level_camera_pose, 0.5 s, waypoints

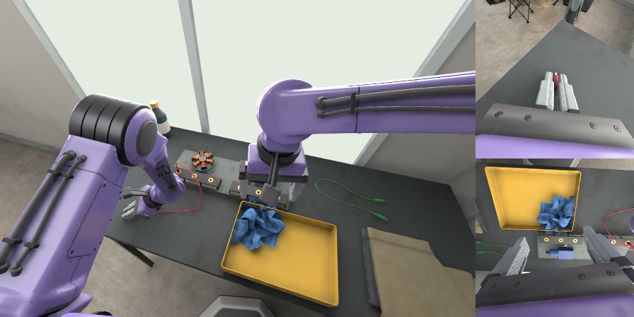R 65 369 224, 0 100 0, -100 0 7, 94. L -374 634 301, -81 58 -12, -15 0 99, 11. Base. Camera 1372, 0 76 65, 100 0 0
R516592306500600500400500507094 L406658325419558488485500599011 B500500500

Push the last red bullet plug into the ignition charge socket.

L422641328436576492488500599000
